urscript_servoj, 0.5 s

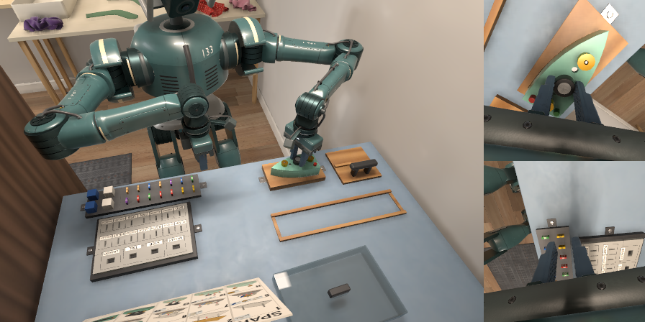R joints 97 24 -85 113 -81 95 0, 360 -42 152, -1 -1 -100, 100 0 -1, 23. L joints 87 64 -90 120 88 -89 -16, 388 259 75, 0 0 -100, -95 -30 0, 28. Torso joints 372. Base. Camera 893 -123 743, -63 24 -74, 35 94 0
servoj([1.6878, 0.4265, -1.4858, 1.9776, -1.4133, 1.6560, -0.0087]) # right
rq_move(202) # right
servoj([1.5252, 1.1127, -1.5660, 2.0961, 1.5383, -1.5466, -0.2844]) # left
rq_move(189) # left
set_torso([0.372])
set_base([0.000, 0.000, 0.0000])

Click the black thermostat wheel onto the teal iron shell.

servoj([1.6869, 0.4263, -1.4866, 1.9777, -1.4144, 1.6553, -0.0086]) # right
servoj([1.5159, 1.1111, -1.5686, 2.0931, 1.5289, -1.5384, -0.2849]) # left
rq_move(255) # left
set_base([0.000, 0.000, -0.0001])
